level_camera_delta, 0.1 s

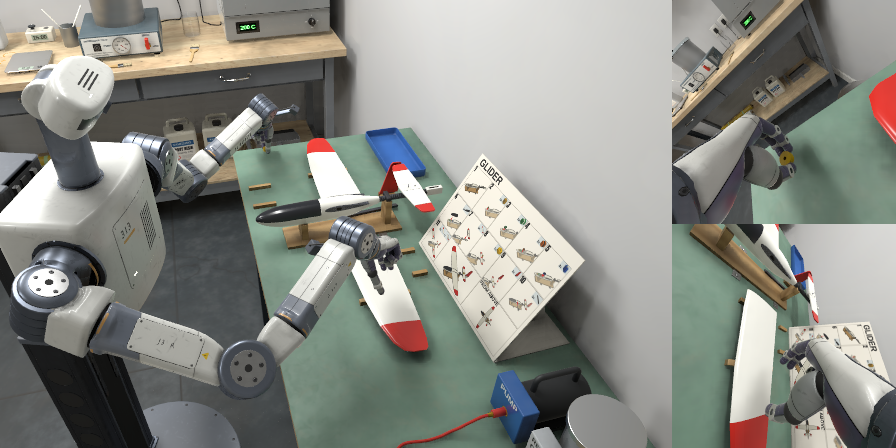R 103 882 923, 33 94 -9, 24 1 97, 64, tips 15 7 125, 23 86 125, 6 86 125, -10 40 66, -21 39 60. L -240 964 1642, 0 100 0, 27 0 -96, 15, tips 16 -32 124, 23 -61 125, 6 -62 126, -10 -40 61, -21 -40 55. Base. Camera 1000, 0 62 78, 100 1 0

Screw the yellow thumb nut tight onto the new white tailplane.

Rt500500500i500500500r500500500l500500499 L500490500500500500485t501489497i499503499m500506498r500500498l500500499 B500500500
